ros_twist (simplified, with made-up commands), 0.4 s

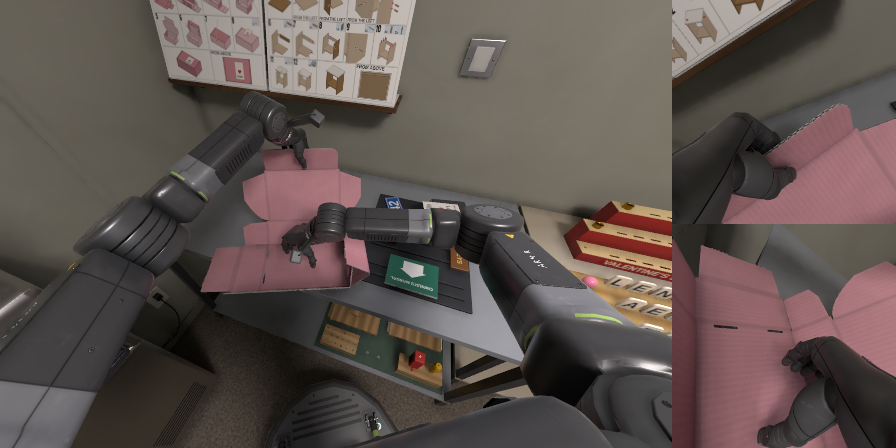R 491 3 828, 0 0 -100, 72 69 0, 80, tips 15 -1 124, 21 94 125, 4 94 125, -12 95 121, -28 96 106. L 681 -49 1020, 5 -16 -99, -96 28 -9, 0, tips 15 -41 124, 21 -53 125, 4 -52 125, -13 -50 122, -27 -49 108. Base. Head -12 44. Camera 95 -17 1381, 67 -15 -73, -21 -98 1

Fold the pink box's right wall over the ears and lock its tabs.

right_twist: {linear: {x: 0.001, y: 0.001, z: -0.033}, angular: {x: 0.00, y: 0.01, z: 0.00}}
right_gripper: {position: 0.080}
right_thumb: {thumb_x: 0.000, thumb_y: 0.000, thumb_z: 0.000}
right_index: {index_x: 0.000, index_y: 0.000, index_z: 0.000}
right_middle: {middle_x: 0.000, middle_y: 0.000, middle_z: 0.000}
right_ring: {ring_x: 0.000, ring_y: 0.000, ring_z: 0.000}
right_little: {little_x: 0.000, little_y: 0.000, little_z: 0.000}
left_twist: {linear: {x: -0.001, y: 0.000, z: 0.001}, angular: {x: 0.00, y: 0.00, z: 0.00}}
left_gripper: {position: 0.000}
left_thumb: {thumb_x: 0.000, thumb_y: 0.000, thumb_z: 0.000}
left_index: {index_x: 0.000, index_y: 0.000, index_z: 0.000}
left_middle: {middle_x: 0.000, middle_y: 0.000, middle_z: 0.000}
left_ring: {ring_x: 0.000, ring_y: 0.000, ring_z: 0.000}
left_little: {little_x: 0.000, little_y: 0.000, little_z: 0.000}
cmd_vel: {linear: {x: 0.000, y: 0.000}, angular: {z: 0.000}}
head: {pan: 0.00, tilt: 0.00}
